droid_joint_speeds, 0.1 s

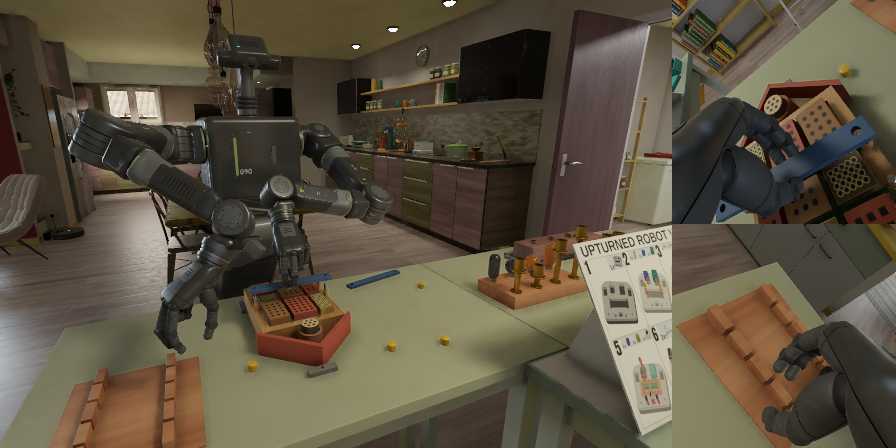R joints 98 30 -124 85 -109 86 -45, 527 -283 102, -1 0 -100, 24 -97 0, 35, tips 15 22 124, 24 72 125, 7 72 125, -10 40 66, -21 39 60. L joints 57 11 -79 111 22 -100 79, 393 -53 110, 0 0 -100, -100 10 0, 18, tips 15 -28 124, 24 -60 126, 6 -61 125, -10 -42 56, -22 -42 51. Torso joints 357. Base. Camera 1147 -336 462, -84 47 -26, 49 87 -1

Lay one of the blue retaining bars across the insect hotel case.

[0.00, 0.00, 0.00, 0.00, 0.00, 0.00, 0.00, 0.63, 0.000, 0.000, 0.000, 0.000, 0.000, 0.000, 0.000, 0.000, 0.000, 0.000, 0.000, 0.000, 0.000, 0.000, 0.000, -0.04, 0.01, 0.01, -0.04, -0.03, 0.06, 0.02, 0.97, 0.000, 0.000, 0.000, 0.000, 0.000, 0.000, 0.000, 0.000, 0.000, 0.000, 0.000, 0.000, 0.000, 0.000, 0.000, 0.000, 0.000, 0.000, 0.00]
